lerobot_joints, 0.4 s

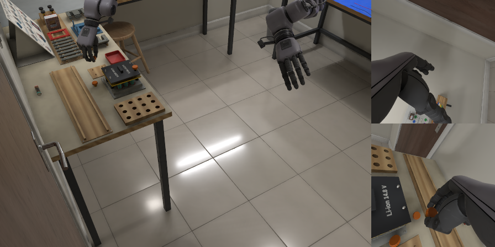R joints -32 49 91 45 -22 3, 306 -547 942, 0 -1 -100, 100 0 0, 18, tips 14 29 124, 22 61 126, 5 62 125, -12 43 55, -28 40 51. L joints -10 20 122 159 57 -169, 480 332 1119, 34 53 -78, -92 2 -39, 96, tips 15 12 123, 26 -105 124, 5 -106 125, -16 -106 122, -40 -102 103. Torso joints 698. Base. Camera 1427 305 1778, -68 -25 -69, -32 95 -2
{"right_j1.pos": -32.3, "right_j2.pos": 48.6, "right_j3.pos": 91.4, "right_j4.pos": 45.0, "right_j5.pos": -21.5, "right_j6.pos": 3.3, "right_grip.pos": 18, "right_thumb_x.pos": 14.4, "right_thumb_y.pos": 29.0, "right_thumb_z.pos": 124.2, "right_index_x.pos": 21.7, "right_index_y.pos": 60.9, "right_index_z.pos": 125.6, "right_middle_x.pos": 5.0, "right_middle_y.pos": 62.4, "right_middle_z.pos": 125.4, "right_ring_x.pos": -11.8, "right_ring_y.pos": 43.0, "right_ring_z.pos": 55.3, "right_little_x.pos": -27.7, "right_little_y.pos": 40.1, "right_little_z.pos": 50.9, "left_j1.pos": -10.0, "left_j2.pos": 19.9, "left_j3.pos": 122.2, "left_j4.pos": 158.7, "left_j5.pos": 56.6, "left_j6.pos": -169.3, "left_grip.pos": 100, "left_thumb_x.pos": 15.0, "left_thumb_y.pos": 12.0, "left_thumb_z.pos": 123.1, "left_index_x.pos": 25.9, "left_index_y.pos": -105.4, "left_index_z.pos": 124.4, "left_middle_x.pos": 5.0, "left_middle_y.pos": -106.2, "left_middle_z.pos": 125.3, "left_ring_x.pos": -16.1, "left_ring_y.pos": -106.3, "left_ring_z.pos": 121.7, "left_little_x.pos": -39.7, "left_little_y.pos": -102.0, "left_little_z.pos": 103.2, "t1.pos": 698.4, "forward.pos": 0.0, "left.pos": 0.0, "turn_left.pos": 0.0}

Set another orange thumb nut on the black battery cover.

{"right_j1.pos": -25.0, "right_j2.pos": 54.5, "right_j3.pos": 85.9, "right_j4.pos": 91.6, "right_j5.pos": -36.5, "right_j6.pos": -59.3, "right_grip.pos": 3, "right_thumb_x.pos": 16.7, "right_thumb_y.pos": 48.1, "right_thumb_z.pos": 118.1, "right_index_x.pos": 20.7, "right_index_y.pos": 50.2, "right_index_z.pos": 122.5, "right_middle_x.pos": 5.0, "right_middle_y.pos": 53.5, "right_middle_z.pos": 121.9, "right_ring_x.pos": -11.6, "right_ring_y.pos": 42.2, "right_ring_z.pos": 56.0, "right_little_x.pos": -27.5, "right_little_y.pos": 40.1, "right_little_z.pos": 50.9, "left_j1.pos": -9.9, "left_j2.pos": 19.9, "left_j3.pos": 122.2, "left_j4.pos": 158.8, "left_j5.pos": 56.6, "left_j6.pos": -169.3, "left_grip.pos": 100, "left_thumb_x.pos": 15.0, "left_thumb_y.pos": 11.9, "left_thumb_z.pos": 123.1, "left_index_x.pos": 25.9, "left_index_y.pos": -105.4, "left_index_z.pos": 124.4, "left_middle_x.pos": 5.0, "left_middle_y.pos": -106.2, "left_middle_z.pos": 125.3, "left_ring_x.pos": -16.1, "left_ring_y.pos": -106.3, "left_ring_z.pos": 121.7, "left_little_x.pos": -39.7, "left_little_y.pos": -102.0, "left_little_z.pos": 103.2, "t1.pos": 698.4, "forward.pos": 0.0, "left.pos": 0.0, "turn_left.pos": 0.0}
